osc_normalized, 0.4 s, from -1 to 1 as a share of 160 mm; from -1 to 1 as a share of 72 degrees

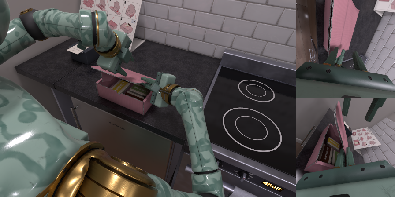R 501 -80 126, 36 91 -20, 48 0 88, 6. L 457 -35 206, 59 -2 -81, 81 -5 59, 46. Base. Camera 14 -317 548, 67 30 -68, 43 -90 3

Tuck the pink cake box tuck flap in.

[0.000, 0.000, 0.000, 0.000, 0.000, 0.000, 0.89, -0.031, 0.002, -0.090, 0.003, 0.005, -0.004, 0.17, 0.000, 0.000, 0.000]
